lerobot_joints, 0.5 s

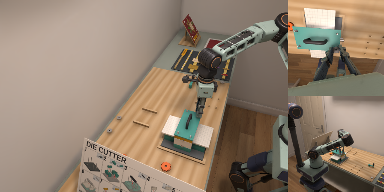R joints 67 66 93 122 -68 79 -146, 420 -27 969, 1 0 -100, 34 -94 0, 23. Torso joints 376. Base. Camera 338 681 1657, 35 -67 -65, -90 -43 -4
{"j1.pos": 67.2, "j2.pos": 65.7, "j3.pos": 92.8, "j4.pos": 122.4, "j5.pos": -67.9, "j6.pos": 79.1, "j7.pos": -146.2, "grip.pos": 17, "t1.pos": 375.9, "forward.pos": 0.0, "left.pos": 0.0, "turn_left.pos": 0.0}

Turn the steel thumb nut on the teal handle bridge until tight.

{"j1.pos": 67.1, "j2.pos": 56.5, "j3.pos": 87.3, "j4.pos": 122.1, "j5.pos": -61.7, "j6.pos": 70.8, "j7.pos": -90.6, "grip.pos": 0, "t1.pos": 376.1, "forward.pos": 0.0, "left.pos": -0.1, "turn_left.pos": 0.0}
